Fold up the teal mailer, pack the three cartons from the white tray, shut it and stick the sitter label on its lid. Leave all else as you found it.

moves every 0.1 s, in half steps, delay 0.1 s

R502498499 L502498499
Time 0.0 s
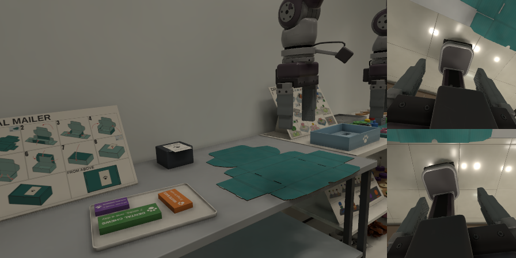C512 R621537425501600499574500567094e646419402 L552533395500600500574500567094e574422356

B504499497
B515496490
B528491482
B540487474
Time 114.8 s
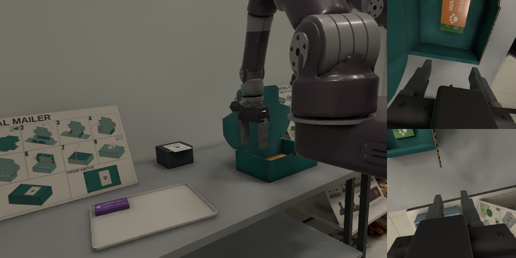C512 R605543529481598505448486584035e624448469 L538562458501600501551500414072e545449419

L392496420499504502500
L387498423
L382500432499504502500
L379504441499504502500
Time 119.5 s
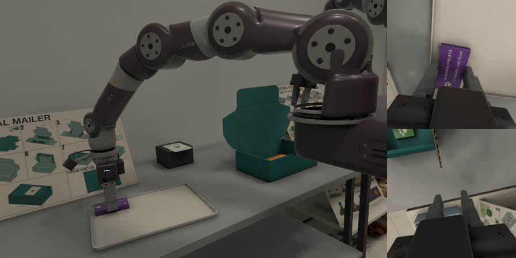C512 R605543529481598505448486584035e624448469 L432587419500600500538500407048e481486394

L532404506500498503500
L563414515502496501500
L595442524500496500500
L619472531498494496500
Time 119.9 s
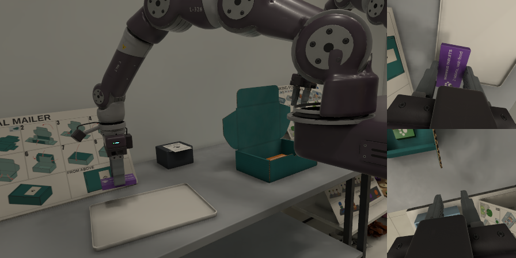C512 R605543529481598505448486584035e624448469 L441568421497600502540503409048e487467394

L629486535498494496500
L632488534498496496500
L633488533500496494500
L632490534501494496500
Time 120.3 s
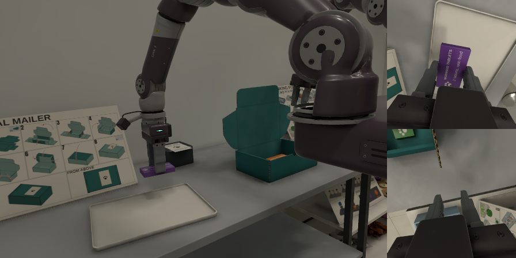C512 R605543529481598505448486584035e624448469 L468565428498600500544501410049e501454399

L630490533500494497500
L630490533500494497500
L630490536500494497500
L626490540500496497500
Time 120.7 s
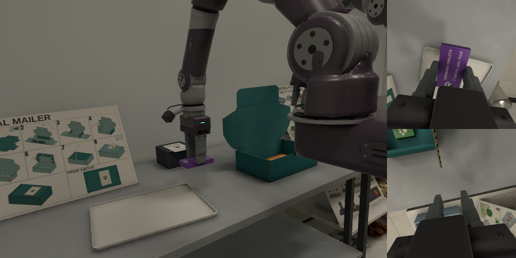C512 R605543529481598505448486584035e624448469 L497563436499600500548501412048e516447405

L623492548500496497500
L619496558
L616498568503498497500
L610500574503498497500
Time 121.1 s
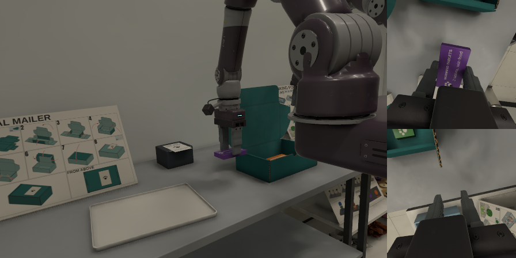C512 R605543529481598505448486584035e624448469 L526562450499600500551500414048e536446414

L608500577
L609500579
L609502579501498498500
L606504579
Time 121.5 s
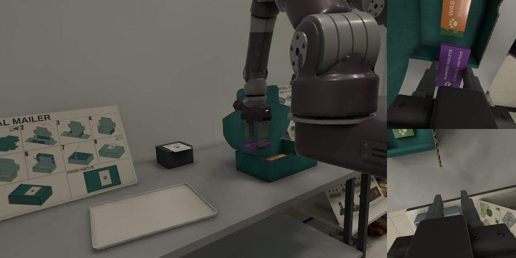C512 R605543529481598505448486584035e624448469 L546562464499600499551500414048e547450420

L599514572
L584528559503500497500
L551550536
L518564510
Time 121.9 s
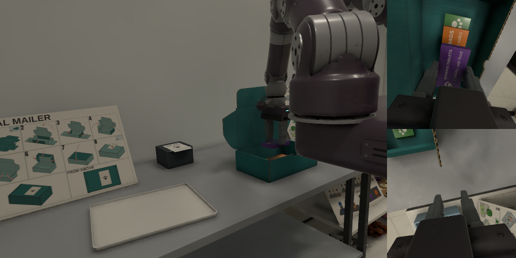C512 R606543529481598505448486584035e624448469 L566569479499600499552500415048e560464429

L503558500
L500540497
L500520497
hold
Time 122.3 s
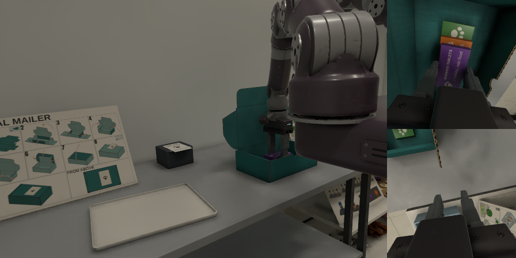C512 R605543529481598505448486584035e624448469 L567579479500600500552500415048e561470431

hold
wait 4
L497500497
hold
hold
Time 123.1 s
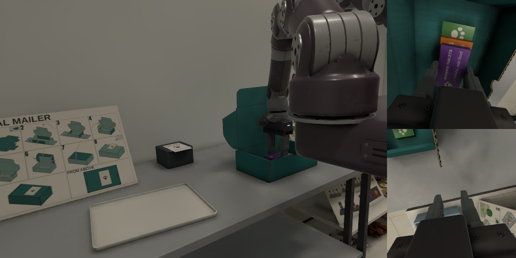C512 R606543529481598505448486584035e624448469 L567579479500600500552500414048e561471431

hold
L498470496500500500518
L495440493
L476418482
L452412464
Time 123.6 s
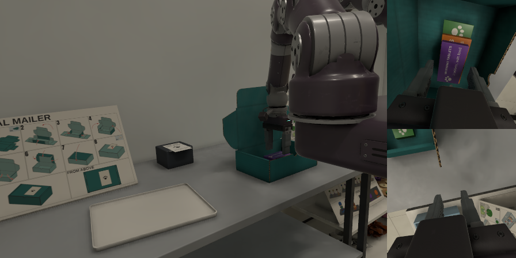C512 R605543529481598505448486584035e624448469 L566573479500600500552500414066e560466429

L425428446
L404450433
L394462427
Re500504503 L393464426e442448460
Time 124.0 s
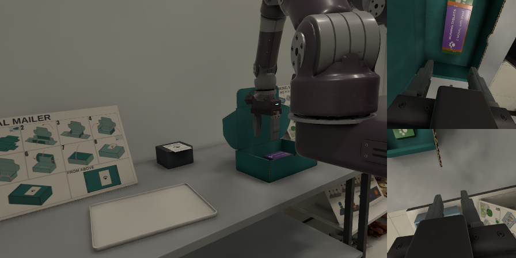C512 R605543529481598505448486584035e624448469 L551558469500600501552501414066e551450420

L394464427
L393466431
L387468447503500500500
L380470468508500499500
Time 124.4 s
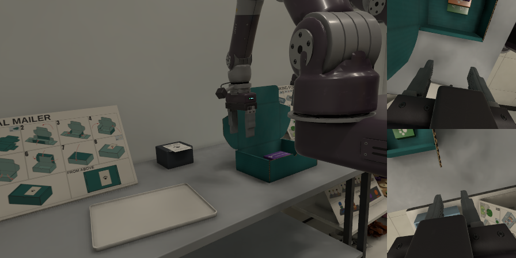C512 R605543529481598505448486584035e624448469 L528551455501600501552501414066e538440410

L374472489513500498500
L372474508517500499500
L371476515520500499500
L379478514517500499500
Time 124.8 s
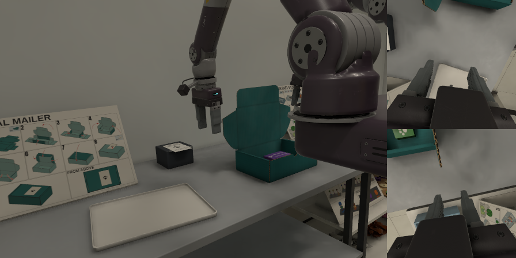C512 R605543529481598505448486584035e624448469 L501545452503599511552507415066e524438404

L423484510511500499500
L472494502
hold
hold
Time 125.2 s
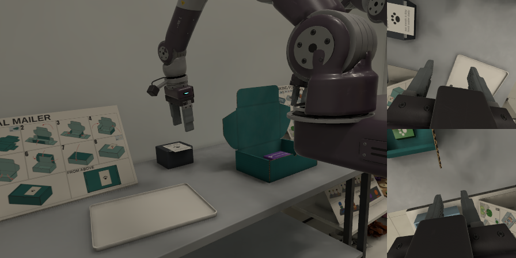C512 R605543529481598505448486584035e624448469 L484542455506598519552513416066e516441402

hold
hold
B500496500
B500484499
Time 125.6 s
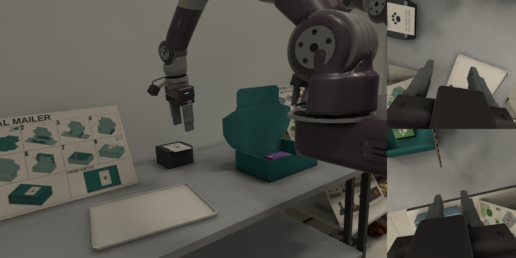C512 R605543529481598505448486584035e624448469 L485542455505598519552514416066e516441402

B500468498
B500456498
B500451497
B500453497
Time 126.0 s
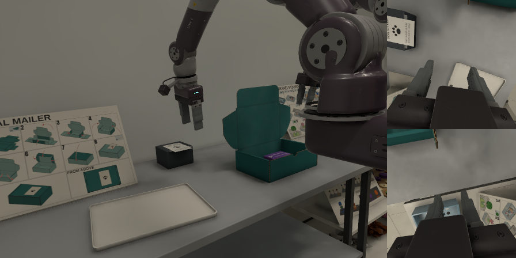C512 R619543537481598505449486585035e640448478 L498542463505598519551514415066e531441412

B500464498
B500480499
hold
hold
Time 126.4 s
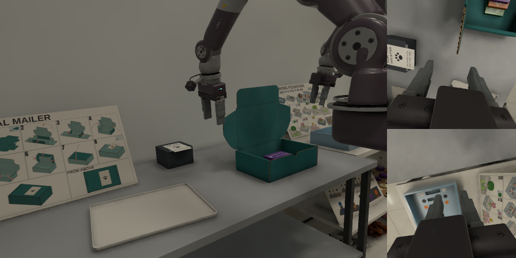C512 R632544544480598505449486585035e649448482 L510542471505598519551514415066e540441417

hold
hold
hold
hold
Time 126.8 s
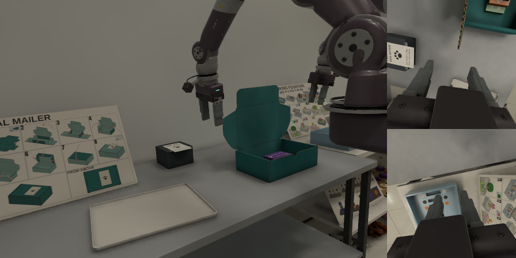C512 R630543543481598505449486585035e649448483 L509542470505598519551514415066e540441417

hold
hold
hold
hold
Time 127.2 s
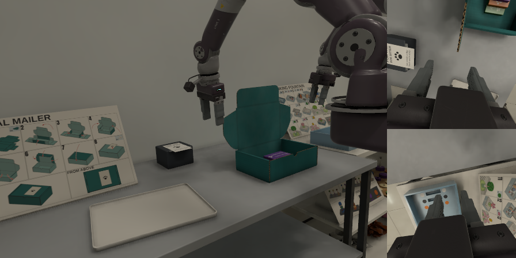C512 R631543543481598505449486585035e649448483 L509542470505598519551514415066e540441417

R458498469499500502515 L514498502505500494484
R414498440496498505500 L527500505509500486500
R396496428498498506500 L529502506508500488500
R393496428496498507500 L528502510505502494500
